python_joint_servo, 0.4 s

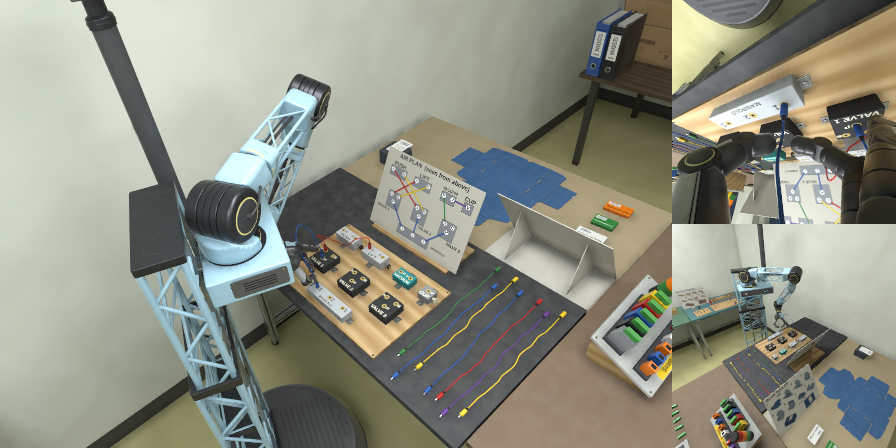R joints -47 81 21 135 53 -69 -68, 276 255 109, 53 -12 -84, 17 98 -3, 16, tips 0 -21 157, 30 112 167, 0 18 160, -30 113 166. Torso joints 841. Camera 100 -960 1393, 17 74 -66, 94 -32 -11
arm.servo_j([-0.829, 1.417, 0.363, 2.354, 0.930, -1.197, -1.191])
arm.gripper.move(0.016)
arm.move_thumb(0.000, -0.021, 0.157)
arm.move_index(0.030, 0.112, 0.167)
arm.move_middle(0.000, 0.018, 0.160)
arm.move_ring(-0.030, 0.113, 0.166)
torso.move(0.841)

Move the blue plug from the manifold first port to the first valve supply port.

arm.servo_j([-0.584, 1.193, 0.402, 2.403, 0.983, -0.702, -1.524])
arm.gripper.move(0.017)
arm.move_thumb(0.000, -0.021, 0.158)
arm.move_index(0.030, 0.124, 0.157)
arm.move_middle(0.000, 0.019, 0.160)
arm.move_ring(-0.030, 0.124, 0.157)
torso.move(0.839)
